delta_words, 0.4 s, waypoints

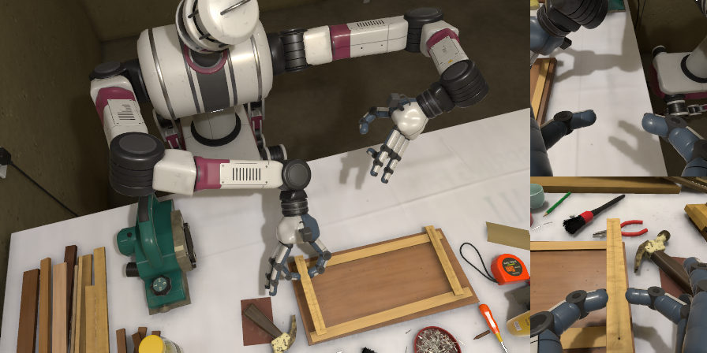R 73 805 236, 12 56 -82, -97 -12 -22, 15, tips 0 -19 129, 23 77 145, 0 14 130, -23 77 145. L 223 684 521, -72 68 -11, -12 3 99, 46, tips 0 33 129, 23 -100 132, 0 -31 131, -23 -101 131. Camera 873, -1 85 53, 100 2 0

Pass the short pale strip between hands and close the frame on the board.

R right 1 down 34 near 2 tipleft 1 close 15t500509496i500500500m500485492r500500500 L right 0 close 1t500500501i500497497m500500500r500497497
